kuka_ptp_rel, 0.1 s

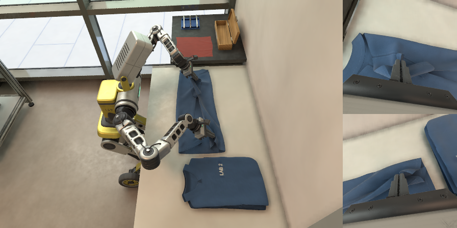R joints 112 58 -112 120 -126 63 74, 526 -232 849, 71 -1 -70, -2 -100 0, 2. L joints 123 55 -110 125 -102 73 71, 458 198 888, 55 -1 -83, -2 -100 0, 3. Torso joints 226. Base. Camera 372 -952 1959, -5 62 -78, 100 1 -6

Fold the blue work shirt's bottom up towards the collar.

R: PTP_REL {A1 -0.72, A2 0.47, A3 -0.40, A4 0.89, A5 -2.16, A6 -0.19, A7 1.32}
R: GRIP(0.0)
L: PTP_REL {A1 -0.53, A2 0.37, A3 -0.91, A4 1.15, A5 -0.82, A6 -0.54, A7 1.12}
L: GRIP(0.0)
SET_torso({t1 1.8})
